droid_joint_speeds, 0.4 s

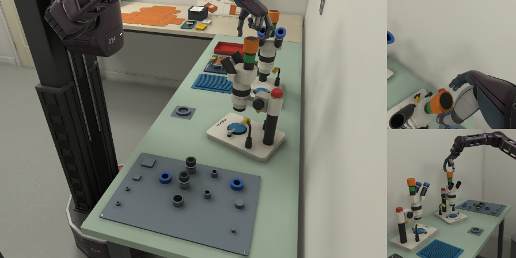R joints 124 19 -114 84 90 -69 69, 588 -38 357, -2 -1 -100, 99 -10 -2, 57, tips 13 4 105, 19 74 105, 5 74 105, -8 34 55, -18 33 50. Torso joints 686. Base. Camera 673 -917 651, -23 78 -59, 96 29 0

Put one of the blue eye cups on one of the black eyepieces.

[0.01, 0.00, 0.02, -0.02, 0.02, -0.02, -0.02, 0.29, 0.000, 0.000, 0.000, 0.000, 0.000, 0.000, 0.000, 0.000, 0.000, 0.000, 0.000, 0.000, 0.000, 0.000, 0.000, 0.000, 0.000, 0.000, 0.000]
